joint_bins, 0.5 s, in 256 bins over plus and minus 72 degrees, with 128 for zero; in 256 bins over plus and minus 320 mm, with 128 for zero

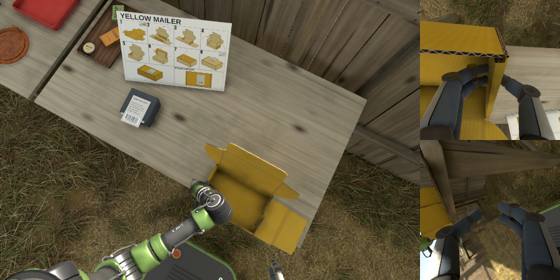R joints 63 -13 64 84 -103 50, 335 -248 795, 61 52 -59, -45 -38 -81, 27, tips 0 -22 145, 12 21 147, -12 22 147. L joints -29 -1 95 -45 -100 -63, 467 123 889, 27 4 -96, 2 100 5, 3, tips 0 12 142, 12 -9 143, -12 -8 143. Torso joints 749. Base. Camera 325 33 2179, 23 12 -96, 48 -88 0

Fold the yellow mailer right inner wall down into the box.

127 128 127 129 129 125 47 128 128 128 128 128 128 128 128 128 128 128 128 128 128 128 1 128 128 128 128 128 128 128 128 128 128 128 128 128
